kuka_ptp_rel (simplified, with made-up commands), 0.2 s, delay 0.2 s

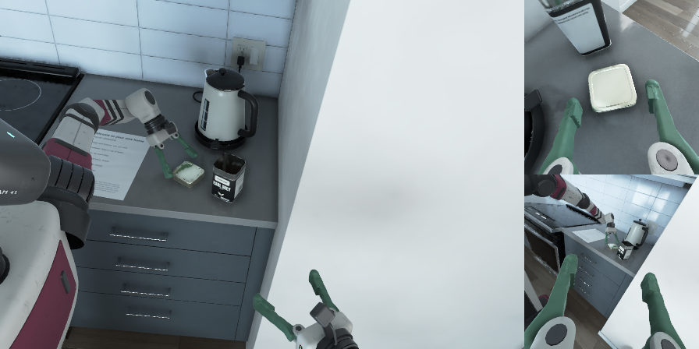R joints 71 1 28 -90 105 -88, 475 97 1174, -50 84 -21, 86 51 0, 100. L joints -36 74 40 -26 75 -118, 200 623 948, 59 -34 -73, -50 -87 0, 100. Torso joints 805. Camera 357 -281 1807, 7 72 -69, 99 3 13

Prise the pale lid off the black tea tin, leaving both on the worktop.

R: PTP_REL {A1 0.17, A2 -0.01, A3 -0.38, A4 -0.03, A5 -0.03, A6 -0.20}
L: PTP_REL {A1 -9.25, A2 4.94, A3 2.22, A4 9.98, A5 1.38, A6 -2.74}
